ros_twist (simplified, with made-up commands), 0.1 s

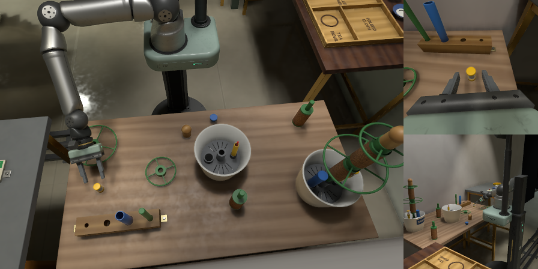R 574 -319 65, 81 14 -57, 17 -98 0, 52. Camera 891 48 980, -45 6 -89, 10 99 1

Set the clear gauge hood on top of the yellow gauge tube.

twist: {linear: {x: 0.040, y: 0.007, z: -0.049}, angular: {x: 0.00, y: 0.00, z: 0.00}}
gripper: {position: 0.048}
